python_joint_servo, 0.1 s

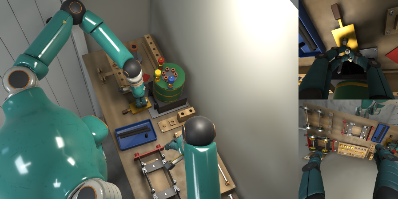R joints 126 98 -73 120 128 -109 -34, 295 -302 405, 1 -1 -100, 0 100 -1, 126, tips 0 -75 146, 12 74 147, -12 74 147. L joints 101 53 -106 110 -94 47 137, 432 94 43, 9 -18 -98, 54 83 -11, 2, tips 0 10 145, 12 -12 147, -12 -5 146. Torso joints 472. Base. Camera 30 -445 1277, 31 38 -87, 80 -61 2
right.servo_j([2.196, 1.715, -1.278, 2.103, 2.242, -1.903, -0.590])
right.gripper.move(0.126)
right.move_thumb(0.000, -0.075, 0.146)
right.move_index(0.012, 0.074, 0.147)
right.move_middle(-0.012, 0.074, 0.147)
left.servo_j([1.771, 0.919, -1.849, 1.927, -1.644, 0.826, 2.386])
left.gripper.move(0.002)
left.move_thumb(0.000, 0.010, 0.145)
left.move_index(0.012, -0.012, 0.147)
left.move_middle(-0.012, -0.005, 0.146)
torso.move(0.472)
base.move(0.000, 0.000, 0.000)

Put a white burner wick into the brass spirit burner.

left.servo_j([1.770, 0.920, -1.849, 1.927, -1.645, 0.825, 2.385])
left.gripper.move(0.000)
left.move_thumb(0.000, 0.008, 0.145)
left.move_index(0.012, -0.010, 0.147)
